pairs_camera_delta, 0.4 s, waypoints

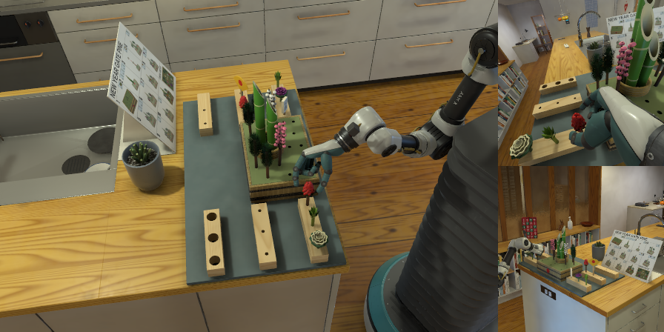R 159 51 1195, -24 97 10, -92 -26 30, 31, tips 15 15 124, 15 78 125, 6 44 73, -10 41 64, -22 40 57. Base. Camera 1054, -6 -67 -74

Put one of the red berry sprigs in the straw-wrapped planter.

position x=+1 y=+9 z=+10 grip=-1 thumb thumb_x=+0 thumb_y=+0 thumb_z=+0 index index_x=+0 index_y=+1 index_z=+0 middle middle_x=+0 middle_y=+0 middle_z=+1 ring ring_x=+0 ring_y=+0 ring_z=+2 little little_x=+0 little_y=+0 little_z=+2 | base forward=+0 left=+0 turn_left=+0.0
